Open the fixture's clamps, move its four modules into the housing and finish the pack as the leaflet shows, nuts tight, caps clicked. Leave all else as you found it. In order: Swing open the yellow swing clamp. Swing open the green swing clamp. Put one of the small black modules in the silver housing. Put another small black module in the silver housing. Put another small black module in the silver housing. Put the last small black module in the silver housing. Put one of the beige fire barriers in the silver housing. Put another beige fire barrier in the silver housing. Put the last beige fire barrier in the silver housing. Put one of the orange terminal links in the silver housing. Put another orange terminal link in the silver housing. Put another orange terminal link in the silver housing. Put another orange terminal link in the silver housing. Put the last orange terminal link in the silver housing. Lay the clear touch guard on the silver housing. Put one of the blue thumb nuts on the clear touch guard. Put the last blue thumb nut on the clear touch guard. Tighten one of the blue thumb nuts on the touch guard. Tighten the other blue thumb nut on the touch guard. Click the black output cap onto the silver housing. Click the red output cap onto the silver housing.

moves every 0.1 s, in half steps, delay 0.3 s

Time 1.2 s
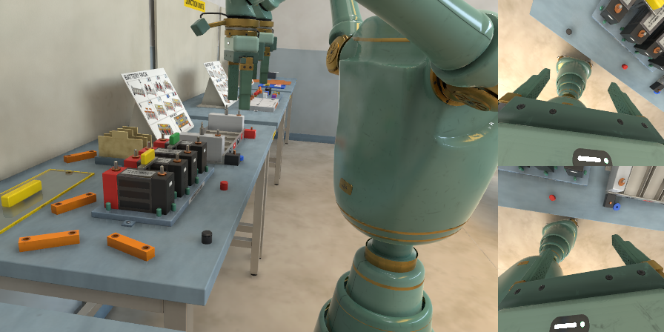C518 R508529538499600500478500598110e564448575 L496534452500600499479501598110e527474387

hold
B501500499
B503500497
R500500500 L500500500 B507500493
B511500490
B514500487
B516500484
B519500481
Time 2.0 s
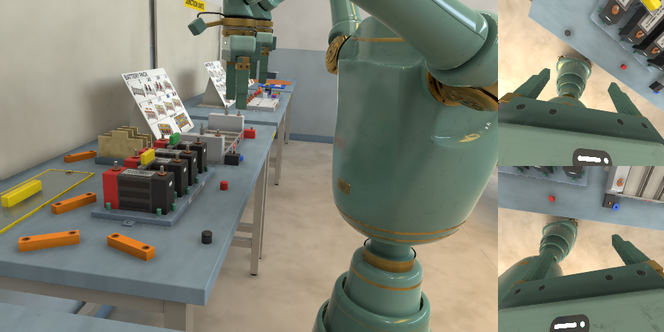C518 R506529539499600500480500598110e563448575 L493534453500600499481501598110e523474388

B522500478
B524500476
B526500475
B527500473
B528499472
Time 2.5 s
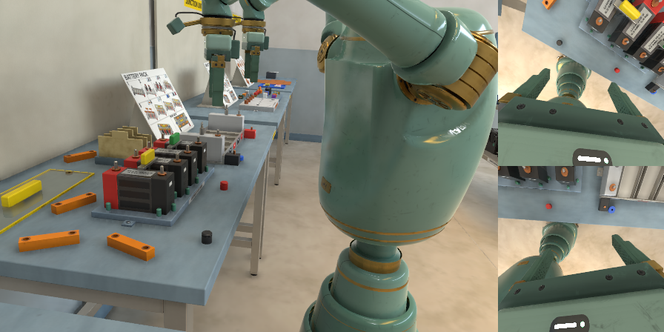C518 R500529544499600500488500599110e561448575 L479534460500600499489501599110e506474392

B529499472
B530500471
B529500471
B528500472
B528500473
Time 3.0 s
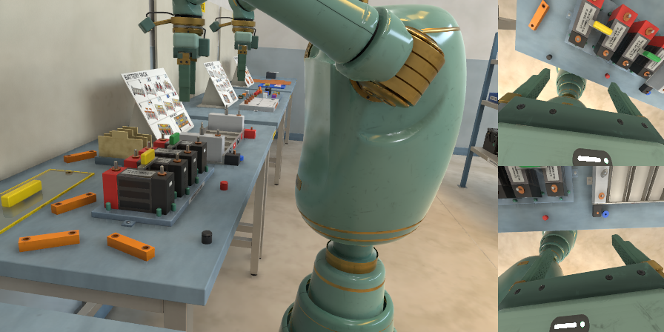C518 R494529551499600500498500600110e557448576 L464534469500600499499501600110e482474399

B526499475
B524499477
B522500479
B519500481
B517500483
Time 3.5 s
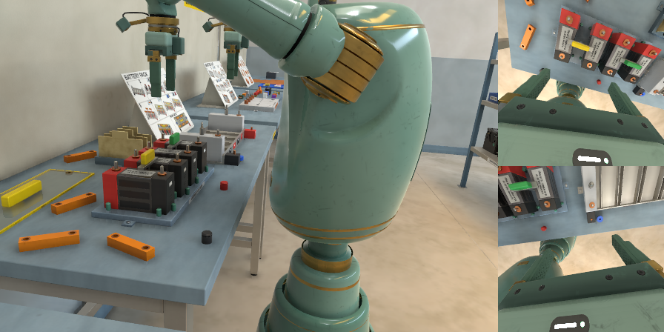C518 R488529558499600500508500600110e553448577 L450534480500600499509501600110e461474408

B514500487
B510500490
B507500493
hold
hold
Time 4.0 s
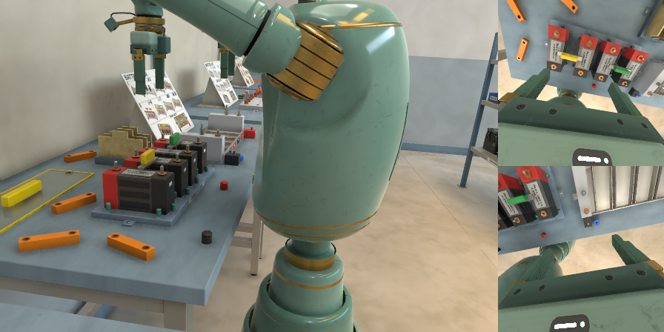C518 R484529563499600500514500599110e551448577 L442534487500600499515501599110e449474415

hold
E503501
E521505
E552511
E584518
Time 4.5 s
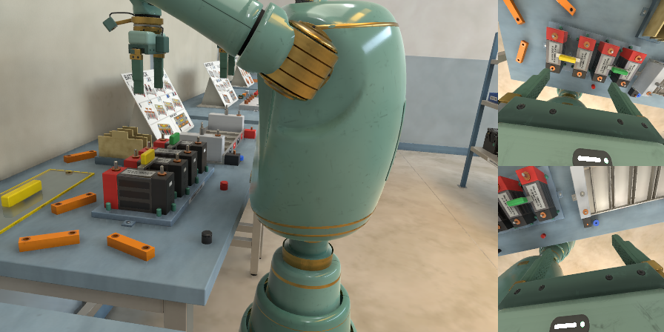C518 R484529563499600500515500599110e550448577 L442534487500600499515501599110e448474415

E606522
E609523
E592519
E559513
hold
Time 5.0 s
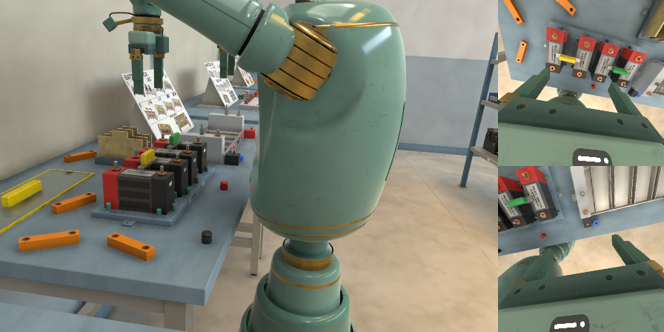C518 R484529563499600500515500599110e550448577 L442534487500600499515501599110e448474415

hold
hold
hold
hold
hold
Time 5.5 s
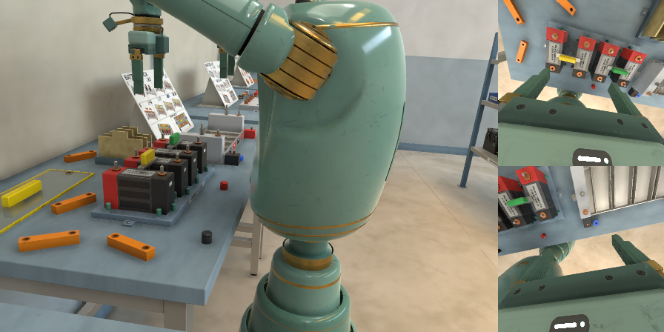C518 R484529563499600500515500599110e550448577 L442534487500600499515501599110e448474415

L501508496500516500494
L501520492500532500481
L500530486500548500500
L501538484500562500488
L501542482500568500500
L501542482500568502487
L501544482500568502500
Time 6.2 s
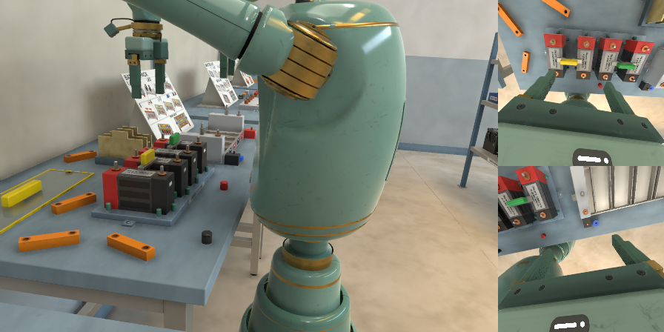C518 R484529563499600500515500599110e550448577 L442539485500600499543501590079e445482412

L501542482500570500487
L503542483500570500500e489564483
L503544481500568500489e492568485
L501542482500566500500
L501538484500562500494
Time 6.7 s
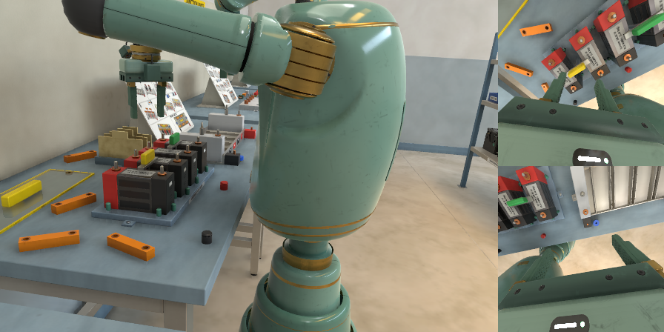C518 R484529563499600500515500599110e551448577 L442551480500600500590500543053e441498407

L502530488500550500500
L500520490500534500500
L501510494500518500500
hold
hold
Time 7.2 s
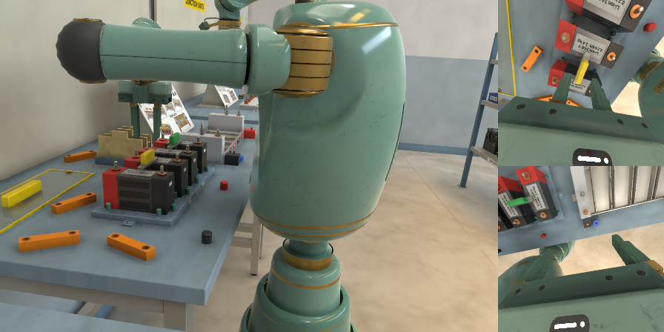C518 R484529563499600500515500599110e551448577 L443561476500600500599500489036e440511403

hold
hold
L502516502
L503534504498502500500
L502536502
L502532500
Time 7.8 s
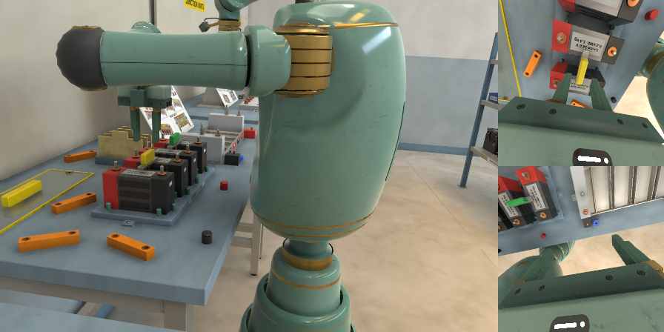C518 R484529563499600500515500599110e551448577 L443564476500600500599500484036e440513403

L502530500
L502526500e504528499
L500516500
L500508500
hold
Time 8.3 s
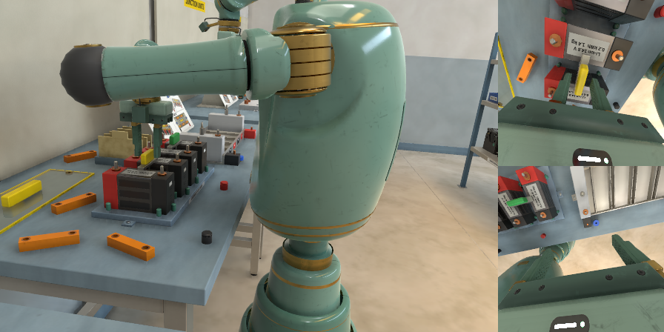C518 R484529563499600500515500599110e551448577 L443572476500600499599500483036e441520404

hold
L502500500500500500464
hold
hold
hold
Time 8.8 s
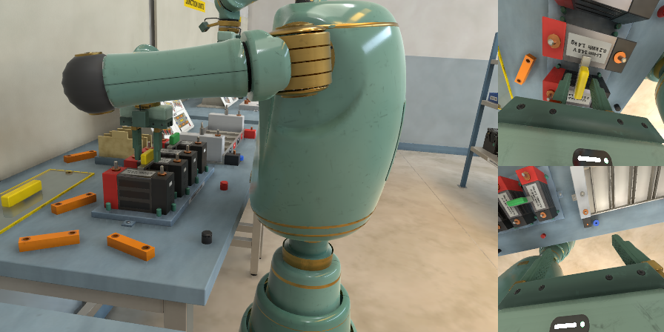C518 R484529563499600500515500599110e550448577 L443573476500600499599500483027e441521404

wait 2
L500498500500484500500
L500498500500464500500
L500498498500448500500
L500498498500438500500
L500498498500432500500
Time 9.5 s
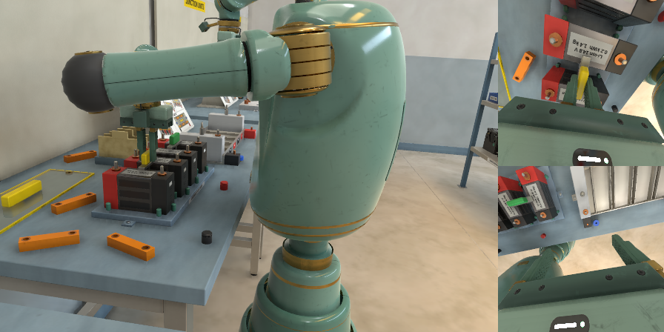C518 R484529563499600500515500599110e550448577 L443574476500600499600500496014e441519404

L500498498500430500500e498484500
L500498498500432500500
L500498498500432500500
L500498498500430500500
L502498498500430500500
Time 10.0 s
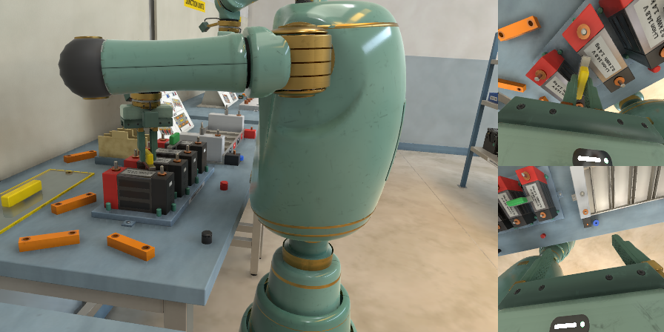C518 R484529563499600500515500599110e551448577 L443574476500600499583500556014e440514404

L502498498500432500500
L502498498500436500500
L502498498500448500500
L502498498500462500500e500496500
L502498498502480500500
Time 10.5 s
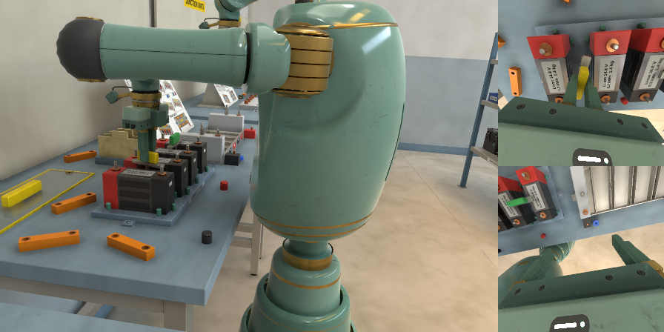C518 R484529563499600500515500599110e551448577 L443574476500600499533500594014e440508404

hold
hold
L502498498500500500500
hold
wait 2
L502498498500500500520
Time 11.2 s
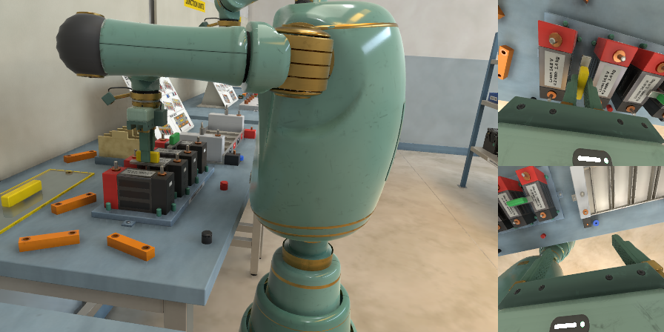C518 R484529563499600500515500599110e551448577 L443574476500600499516501599014e440507404

hold
hold
hold
L500492502
L500470502
L501450492502498500500
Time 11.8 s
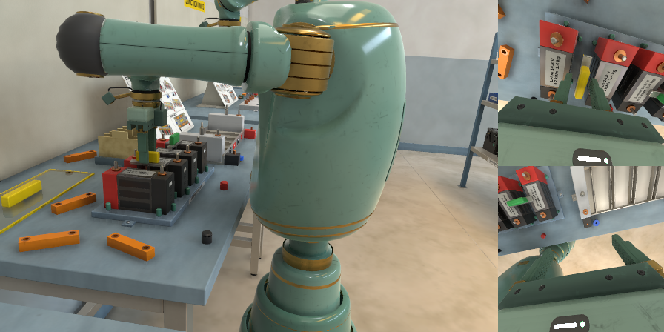C518 R484529563499600500515500599110e551448577 L443573475500600499516501599034e440507404

L501438469
L503442443
L504458412
R500498498500500500492 L505474390
L505480380e543502386
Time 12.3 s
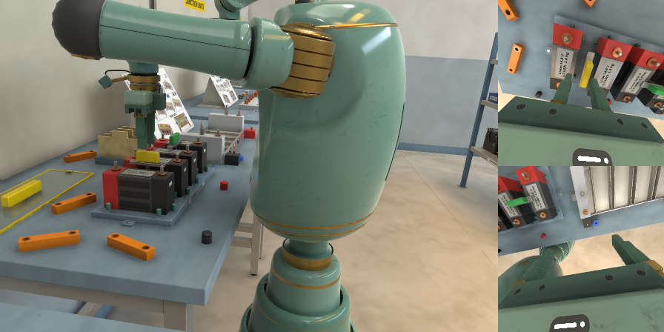C518 R484529563499600500515500599110e551448577 L443561469500600501515499599034e442498397

R502500500500500500481 L507482379
L507482379
R502498500500500500487 L506482382
L506482382
R500500500502500500487 L505482380
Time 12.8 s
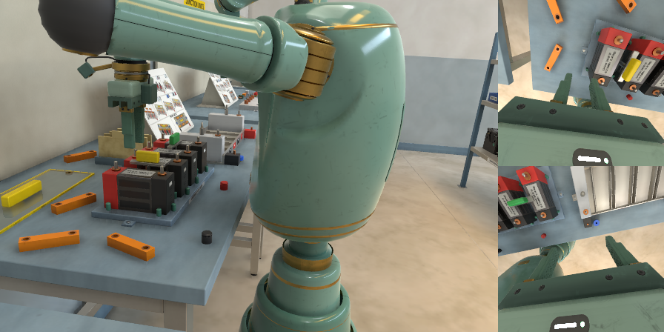C518 R484529563499600500515501599089e551448577 L445555438500600501515499599034e456497365

L505482380
R502500500500500500487 L507482379
L508482381
R500498500500500500486 L506484394
L503488417
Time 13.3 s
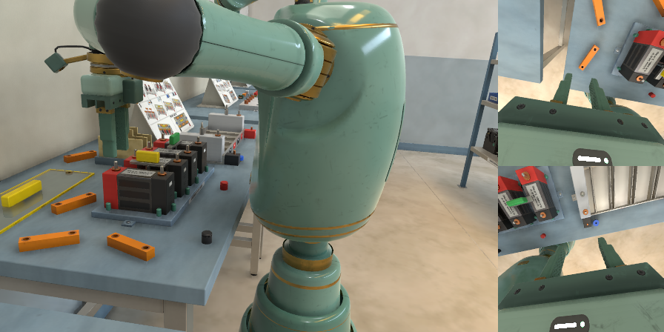C518 R484529563499600500515500599050e551448577 L446550405500600501515498599034e482502342

L501492443
L502496473
hold
hold
hold
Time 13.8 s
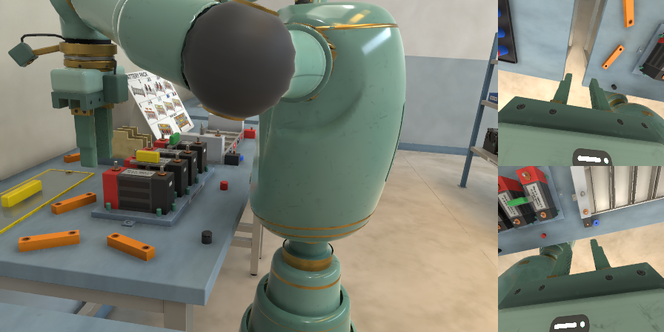C518 R484529563499600500515500599036e551448577 L447547386500600501515499599034e497507336

R502500502 L500500498
R503500504498500502500
R502502510495500505500
R502504514491500506500e521530531
R503506518487498506500e525542543
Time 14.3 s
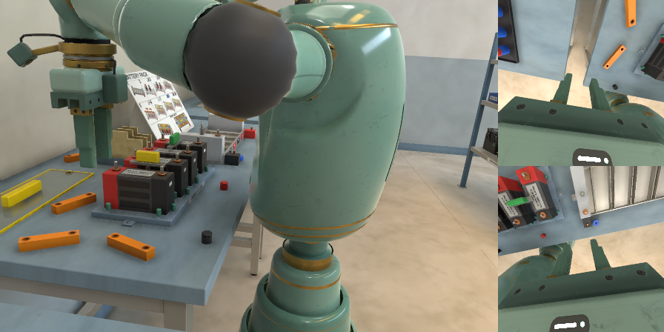C518 R485529564498600499515501599036e551449578 L447547386501600501515499599034e497507336

R503510520485496508500e528554546
R501516516483494509500e528568550
R498524512481490509500e523580553
R493532507479486509500e515592556
R488538500479482509500e503602556
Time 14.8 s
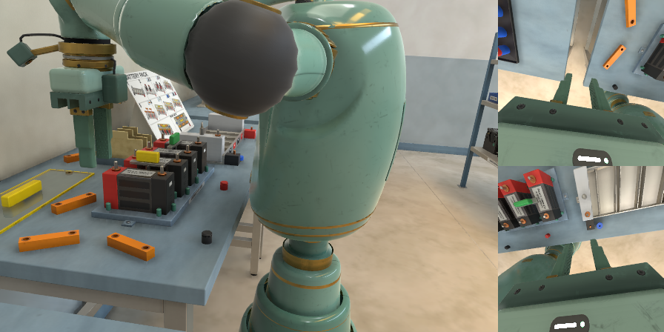C518 R485531568492599486511515598036e558462589 L447547386501600501515499599034e497506336

R482544487479476509500e488610554
R474546474481470509500e463612548
R464546461483464509500e444610541
R457546448487458510500e424604532 L500500500
R454542436492452511500
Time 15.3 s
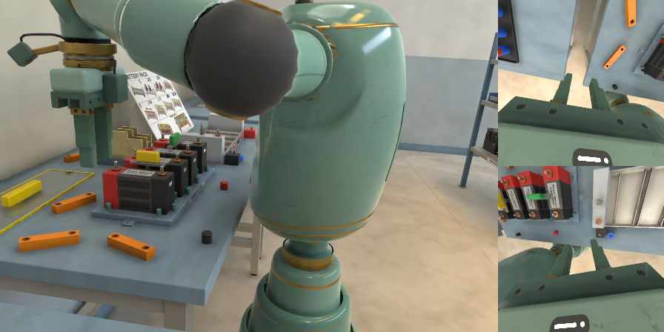C518 R480542566488593464489534593036e557491604 L447547386501600501515499599034e497506336

R452536429498448511500e392574511
R454530424504446510500e380556497
R453520422510444513500e376536485
R458516426514444512500e381522476
R461510433518446513500e386502467
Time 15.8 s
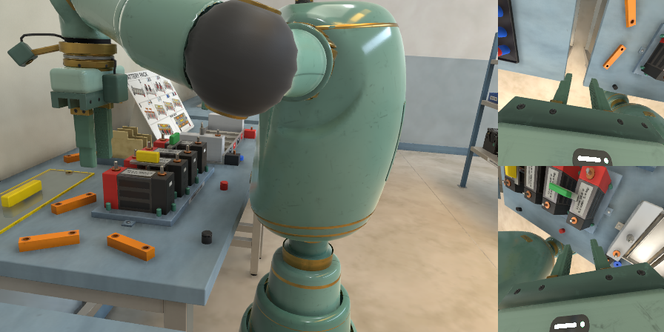C518 R467553548500590456445537575036e530514608 L447547386501600500515500599034e497506336

R466506439523450515500e395486462
R470502448525454514500e406476458
R471500458524458512500e418470456
R476498465524464512500e433468458
R480496475522470511500e445470460
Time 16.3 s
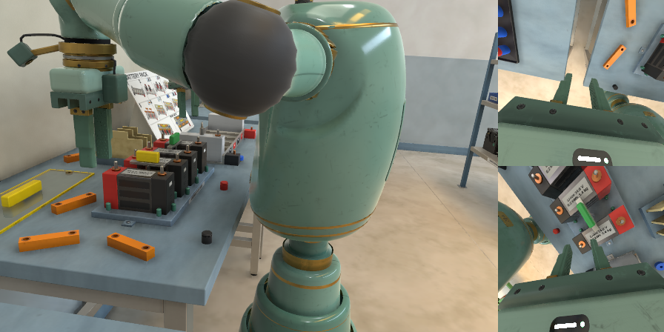C518 R457556530507597477411516543036e499513599 L447547386501600500515500599034e497506336

R483496482520476509500e459472468
R488498488515482508500e469476472
R493496491509488505500e483482484
R497498496505494503500
hold
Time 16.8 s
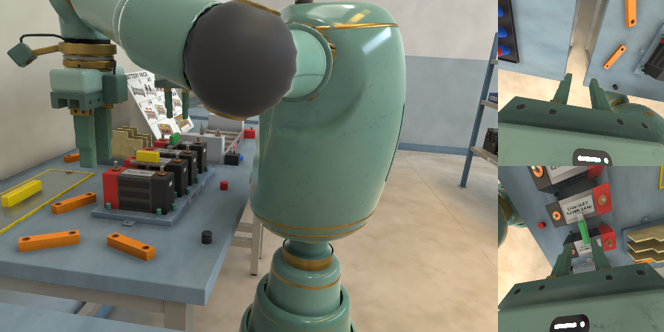C518 R451555523501600499402501518036e485505589 L447547386501600500515500599034e497506336

hold
R498518500
R496536501
R496542501500498500500
R498540500
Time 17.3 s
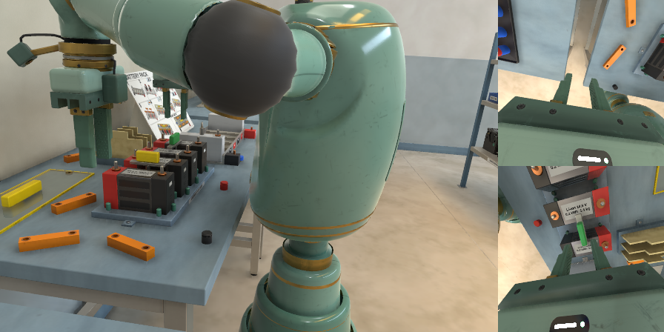C518 R450557523500600500401500516036e483505588 L447547386501600500515499599034e497506336

R500534500
R502530500
R502530500
R500528500
R500518500
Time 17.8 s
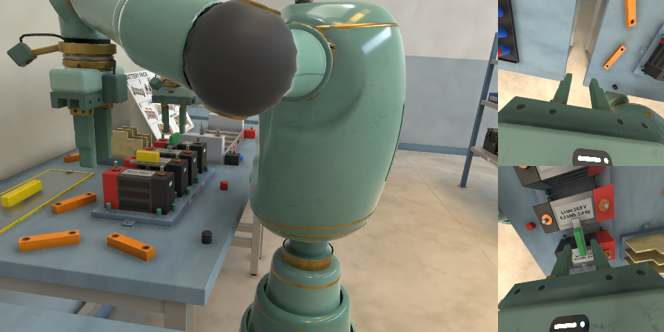C518 R450567523500600500401500515036e483512587 L447547386501600500515499599034e497506336

R502510500
hold
hold
R500498500500500500464
hold
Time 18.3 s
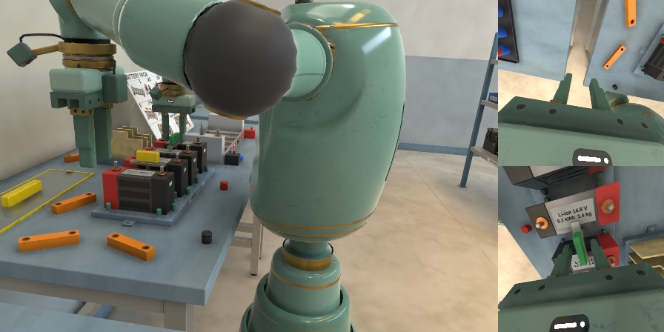C518 R450572523500600500401500515036e483515587 L447547386501600500515499599034e497506336

hold
hold
hold
hold
R500500500500484498500
R500500500500466498500
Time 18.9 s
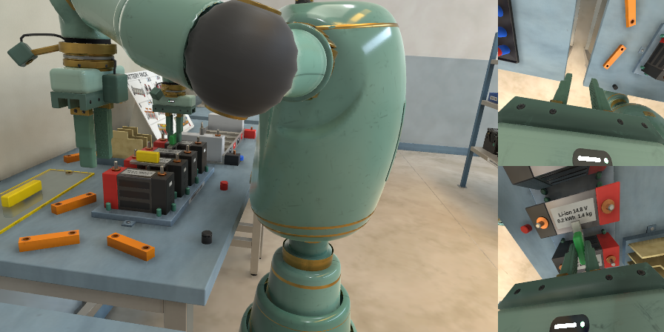C518 R450572523499600500401499515014e483515587 L447547386501600500515499599034e497506336

R500500500500448498500
R500500500498436498500
R500500500498432498500
R500500500498432498500
R500500500498430498500
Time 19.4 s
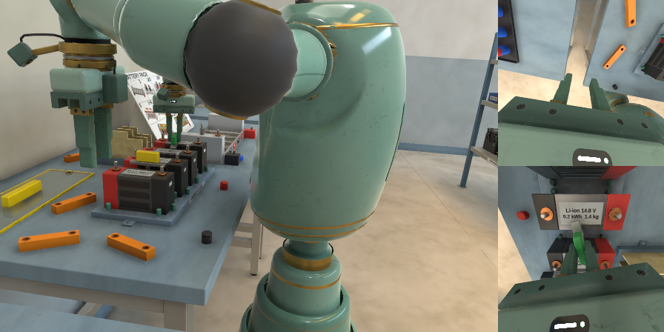C518 R450572523499600500402499480014e484518587 L447547386501600500515499599034e497506336

R500500500498430498500e501522496
R500500500498430498500
R500500500500430498500
R500500500500432498500
R500500502500436498500
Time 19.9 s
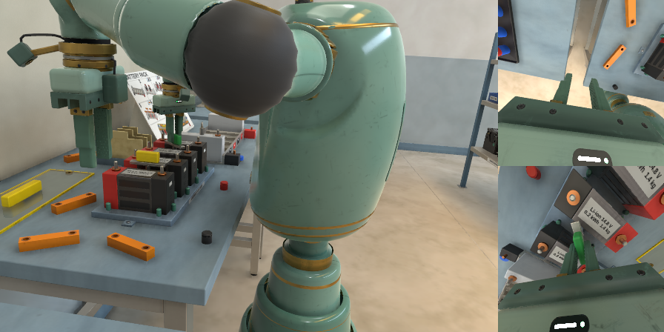C518 R450572523499600500435499424014e484522587 L447547386501600500515499599034e497506336

R500500502500448498500
R500500502500462498500
R500500502500480498500
hold
hold
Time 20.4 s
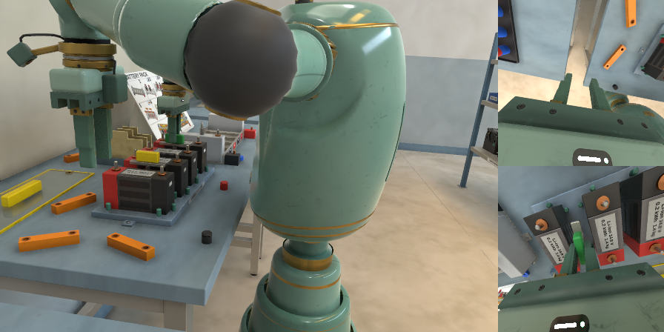C518 R450572523499600500482500402014e485526587 L447547386501600500515499599034e497506336

R500500502500498498520
hold
hold
hold
R502496500
R500478500
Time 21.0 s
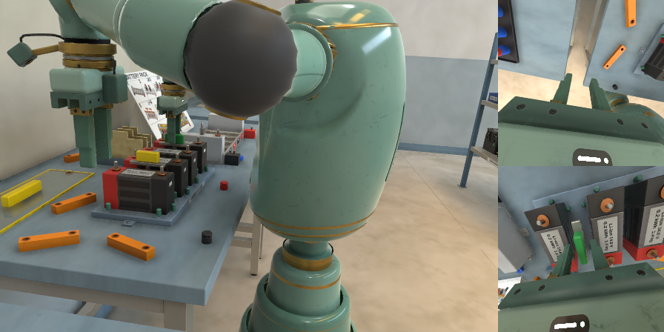C518 R449572523499600500486500401034e485526587 L447547386501600500515499599034e497506336

R499460496
R497448480500502498503
R493448457500500498508e463466469
R488468425e447480444
R484492399500500500505e437492423
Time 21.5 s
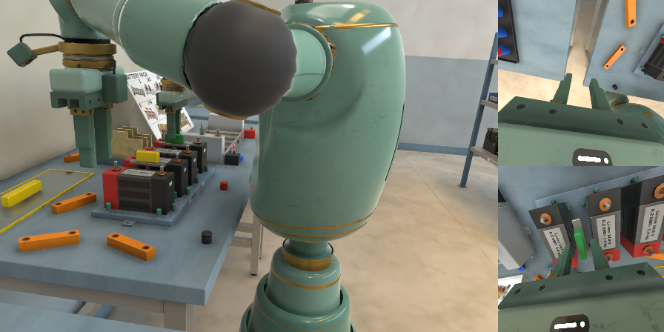C518 R449566522500600500485500401035e482520585 L447547386501600500515500599034e497506336

R483502389e437498407
R484506387500500500506
R484506387
R482506387498500502505
R482506387
